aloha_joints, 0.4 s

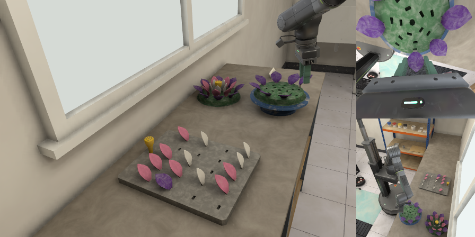R joints 48 50 68 -7 63 113, 392 -493 127, -10 -4 -99, 38 -93 0, 43. Torso joints 469. Base. Camera 302 566 547, 46 -73 -50, -87 -49 -8
[0.829, 0.880, 1.195, -0.115, 1.105, 1.979, 0.39, 0.469, 0.000, 0.000, 0.000]

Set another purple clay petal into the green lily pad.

[0.830, 0.890, 1.207, -0.117, 1.083, 1.981, 0.33, 0.469, 0.000, 0.000, 0.000]
